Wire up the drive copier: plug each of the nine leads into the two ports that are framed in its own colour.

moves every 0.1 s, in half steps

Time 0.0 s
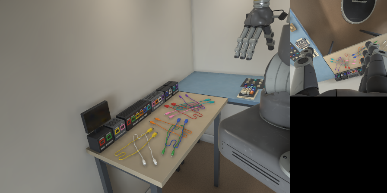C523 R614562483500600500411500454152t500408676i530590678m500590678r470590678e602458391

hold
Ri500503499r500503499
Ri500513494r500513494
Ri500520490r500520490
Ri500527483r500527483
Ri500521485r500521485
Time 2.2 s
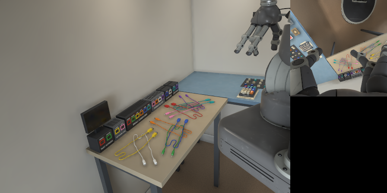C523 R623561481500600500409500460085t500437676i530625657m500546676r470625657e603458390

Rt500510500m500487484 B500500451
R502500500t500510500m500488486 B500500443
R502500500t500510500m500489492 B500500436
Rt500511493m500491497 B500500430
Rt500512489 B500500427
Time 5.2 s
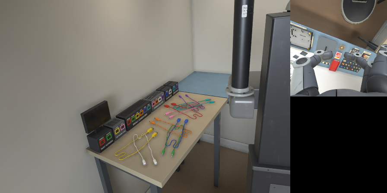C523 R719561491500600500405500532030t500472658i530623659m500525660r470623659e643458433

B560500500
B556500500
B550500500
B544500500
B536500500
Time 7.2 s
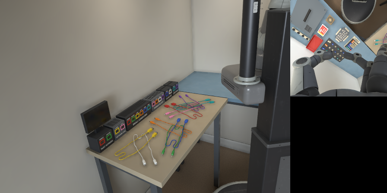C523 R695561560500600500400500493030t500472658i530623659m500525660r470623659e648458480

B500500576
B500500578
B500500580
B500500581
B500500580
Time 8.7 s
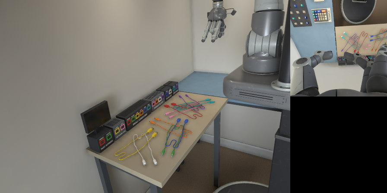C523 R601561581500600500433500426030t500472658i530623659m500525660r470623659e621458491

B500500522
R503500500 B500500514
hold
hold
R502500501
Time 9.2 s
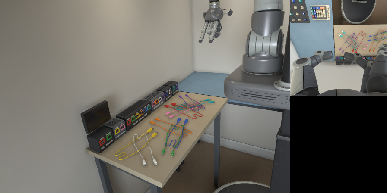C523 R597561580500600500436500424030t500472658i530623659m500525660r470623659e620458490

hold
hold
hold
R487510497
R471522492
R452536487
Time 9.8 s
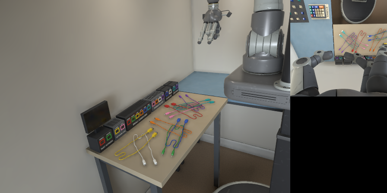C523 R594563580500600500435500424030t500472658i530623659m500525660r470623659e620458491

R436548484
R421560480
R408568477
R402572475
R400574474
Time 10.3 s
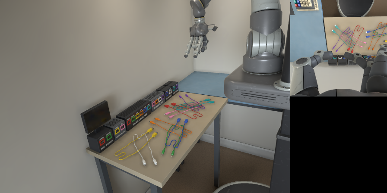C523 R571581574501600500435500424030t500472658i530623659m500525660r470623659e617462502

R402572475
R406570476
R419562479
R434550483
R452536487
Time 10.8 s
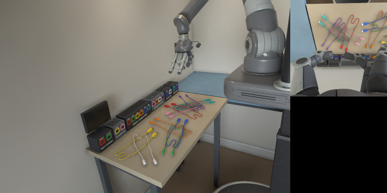C523 R547599568501600500435500424030t500472658i530623659m500525660r470623659e607470517

R468524492
R485510496
hold
hold
hold
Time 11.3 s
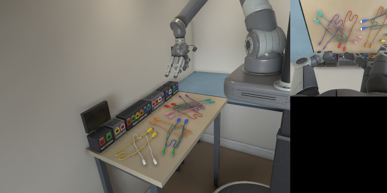C523 R543602567500600500435500424030t500472658i530623659m500525660r470623659e604472519

hold
R500508500e505510504
R500522500e505524504
R500534500e502536501
R500544500e500542503
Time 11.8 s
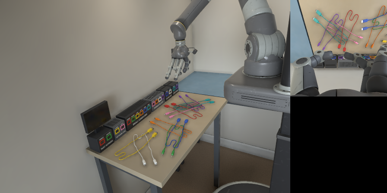C523 R543607567500600500435500424030t500472658i530623659m500525660r470623659e605476520

R500550500e498544506
R500546500e497542503
R500542500e500540500
R500540500e501540498
R500540500e500540500
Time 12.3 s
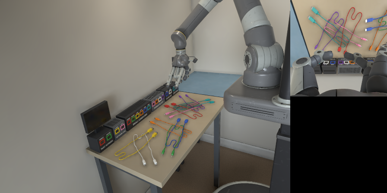C523 R543620567500600500435500424030t500472658i530623659m500525660r470623659e605488521

R500536500e501538498
R500538500e501538498
R500538500e501540498
R500536500e501540498
R500528500e503534493
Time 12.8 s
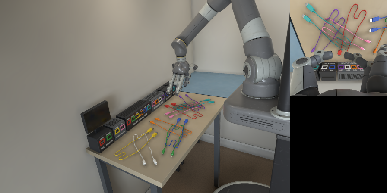C523 R543630567500600500435500424030t500472658i530623659m500525660r470623659e605500520

R500514500e502520494
hold
R500500500
hold
hold
R500502500
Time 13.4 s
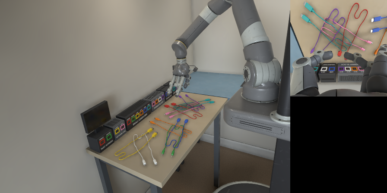C523 R543632567500600500435500424030t500472658i530623659m500525660r470623659e605502520

R492510504
R482520509
R472534516499502502500
R464544522499504502500
R456552526
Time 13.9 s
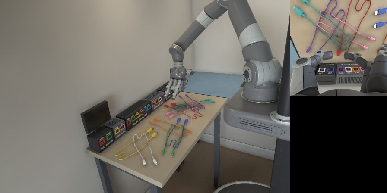C523 R537639570499600499434499425030t500472658i530623659m500525660r470623659e601508527

R454556525500502500500
R462554518
R473550514500502503500
R487542507
R495530503
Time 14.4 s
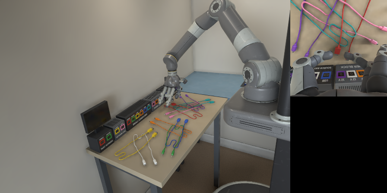C523 R528654575499600498433498426030t500472658i530623659m500525660r470623659e592520536

R498514499
hold
hold
R502500501
hold
hold
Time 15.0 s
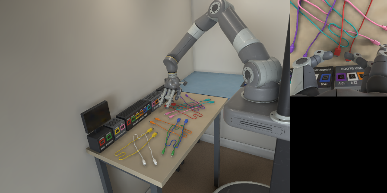C523 R528655575499600499433498426030t500472658i530623659m500525660r470623659e592521537

hold
R499512502500508500500t500499500m500502500
R499524504500514500500
R499530504500514500500
R499528502500510500500
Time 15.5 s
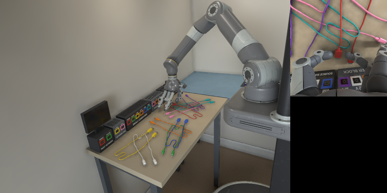C523 R528661576499600499427498432033t500471658i530623659m500527660r470623659e590523539

R500522500500502500500
R500516500500494500500
R500510500500488500500
R500506500500486500500
hold
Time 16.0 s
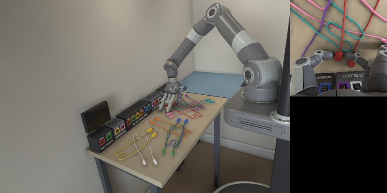C523 R528663576499600499432498427032t500471657i530623659m500527660r470623659e589526540

hold
hold
R498506499
R498510499t500498501
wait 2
Rm500501501
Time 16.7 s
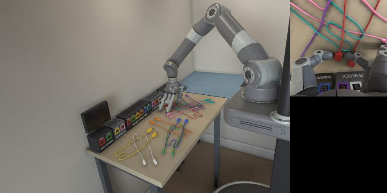C523 R528664576499600499432499427033t500471657i530623659m500527659r470623659e589526540

hold
Rt500498503m500501502
hold
Rt500503502i500502498m500497501r500502498
Rt500504501m500496501
Rm500495500
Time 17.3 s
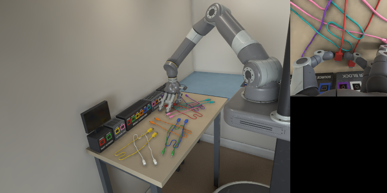C523 R528664576499600499432499427028t500473657i530622659m500524660r470622659e589526540

Rt500503500m500495500
Rm500496501
Rt500502501m500496501
Rt500503501m500496501
R500508500t500503501m500496501
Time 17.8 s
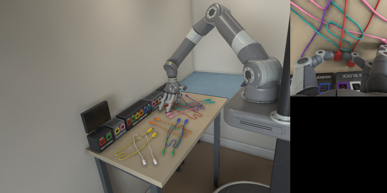C523 R528664576499600499432498427019t500476657i530622660m500518660r470622660e589526540

R500506500t500499501m500500501
R501494498t500506497i500501499m500488494r500501499
R501480498t500514493i500497502m500477486r500497502
R500468500t500520489i500494505m500469479r500494505
R500468500i500493506m500471480r500493506
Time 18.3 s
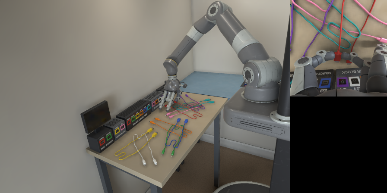C523 R528659576499600498432498427014t500478656i530615665m500515658r470615665e590523539

R500480500t500519490i500495504m500470480r500495504
R500494500i500495503r500495503
Ri500496503r500496503
hold
R498498499
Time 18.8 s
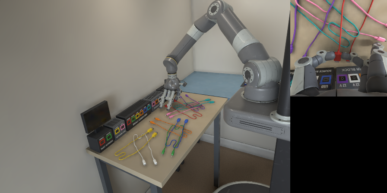C523 R528657576499600498432498427014t500478656i530608670m500516659r470608670e591522538

R497486495500498500500
R492470491
R487448484503496500500
R481432479501496498500
R477422474501496498500e508464468
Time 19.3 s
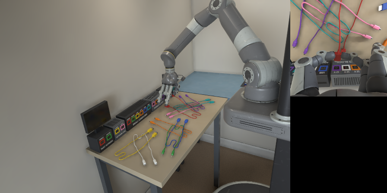C523 R524644572499600499434499425014t500478656i530608670m500516659r470608670e591516533

R476418473500494500500e509464463
R474422469498494499500e502466463
R467432461501496498500
R459456452500496500500
R454480440500494500500
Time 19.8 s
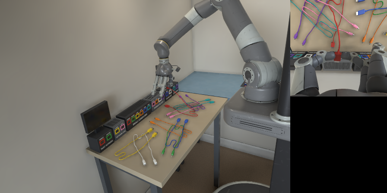C523 R515627560499600500438500422014t500478656i530609670m500516659r470608670e591507522

R447504432502494501500
R444522426500496503500
R442530420500496503500
R437532416500494503500
R435534412500494503500
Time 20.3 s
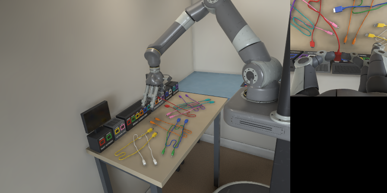C523 R498634538497600501442499419014t500478656i530609670m500516659r470608670e580507519

R437534413502494504500
R437534413501494506500e449518490
R437534413501494506500e446522490
R437532416502494504500e443522485
R440530418502496504500
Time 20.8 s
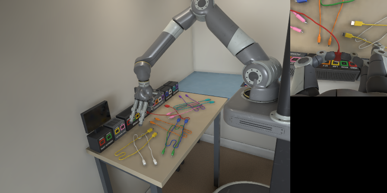C523 R480643514494600503446499416014t500478656i530609670m500516659r470608670e564513515

R450526429499496504500
R456522446499496504500
R455524469
R455526489500498503500
R463524504
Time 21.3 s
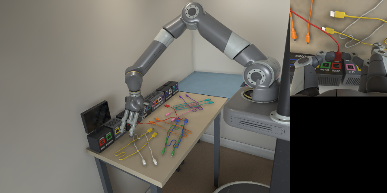C523 R467650504492600502449498414014t500478656i530609670m500516659r470609670e552520511

R474518513
R488508511500500500500
hold
hold
hold
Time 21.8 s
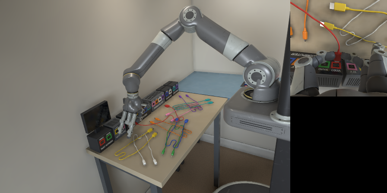C523 R465652506492600502449498414014t500478656i530609670m500516659r470609670e549524512

R500500500
Ri500507495r500507495
Ri500508494r500508494
Ri500508494r500508494
Ri500507494r500507494
Ri500507494r500507494
Ri500507494r500507494
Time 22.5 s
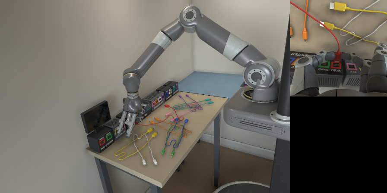C523 R465652506492600502449498414014t500478656i530617664m500516659r470617664e549524512

hold
hold
hold
hold
R492500507500496500500
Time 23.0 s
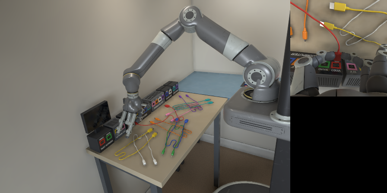C523 R465652506492600502449498414014t500478656i530621660m500516659r470621660e549524512

R486500514500492500500
R486500514
R490500510500498500500
R491498508
R492500507
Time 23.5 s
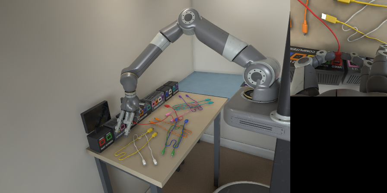C523 R462652509492600502452498412014t500478656i530621660m500516659r470621660e548526513

hold
hold
hold
hold
hold
R496500502
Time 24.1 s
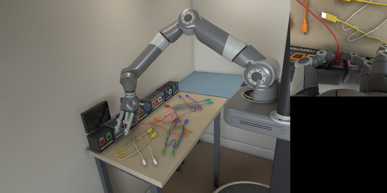C523 R461652509492600502452498412014t500478656i530621660m500516659r470621660e548527513

R495500503
R493500505
R491500505
R491500505
hold
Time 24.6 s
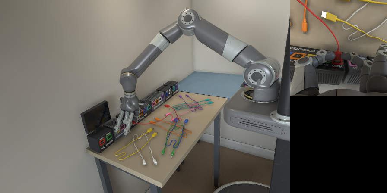C523 R461652509492600502452498412014t500478656i530621660m500516659r470621660e547527514

Ri500506494r500507494
hold
Rr500506494
Ri500506495
Rr500500499
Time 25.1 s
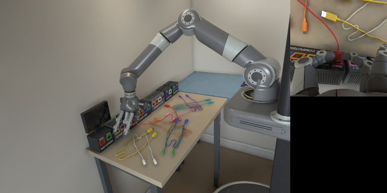C523 R461652510492600502452498412014t500478656i530623658m500516659r470628654e547527514

Ri500503497r500499501
hold
R492502504
R492504504
R493504505
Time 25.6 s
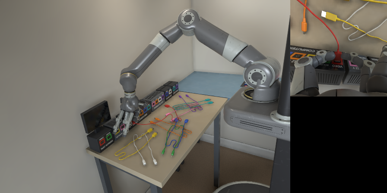C523 R461653510492600502452498412014t500478656i530626655m500516659r470627655e547527514

R492504507
R492502507
R493498505
R492496504
R492494504
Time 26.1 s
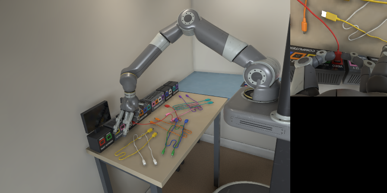C523 R461652510492600502452498412014t500478656i530626655m500516659r470627655e547527514

R489492504
hold
R489496504
R489498504
R491500505
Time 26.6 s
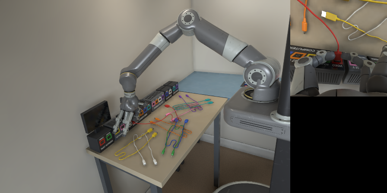C523 R461652510492600502452498412014t500478657i530626655m500515659r470627655e547527514

R491502505
hold
hold
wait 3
R496500502t500510495m500483491
R500498500t500499500m500499500
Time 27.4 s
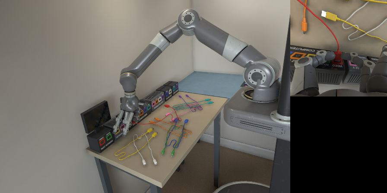C523 R461652510492600502452498412014t500478657i530626655m500516659r470627655e547527514

Rt500498500m500501500
R500500500498500499500t500498500m500502500
R505502497492502501500t500497499m500503499
R510504490486502502500t500496500m500506500
R513504490483504502500i500499501r500499501
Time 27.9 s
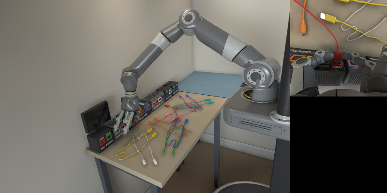C523 R462653509491600497451493413023t500474657i530626655m500520659r470627655e549528516

R513504487480504502500t500499501r500498502
R514504488480504502500
R512504492483504502500i500499501
R507502495t500501500
R501500498497500500500
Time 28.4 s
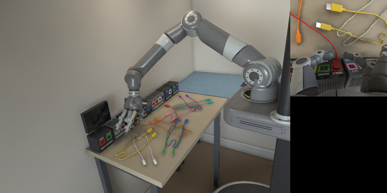C523 R465653506489598483448479417027t500473657i530625657m500523660r470625657e554530524

hold
R500500500t500501501
Rt500504501m500496501
Rt500505500
Rt500505500m500495500
Rt500504500m500494500
